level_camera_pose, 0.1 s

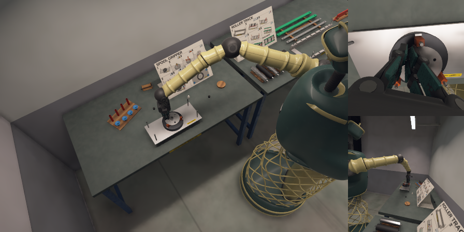R -196 1330 892, -1 100 1, 99 1 16, 8. Base. Camera 2289, -9 83 55, 99 11 0
R451832473499600501599501516008 B500500500

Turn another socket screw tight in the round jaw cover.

R451832473499600501599501514023
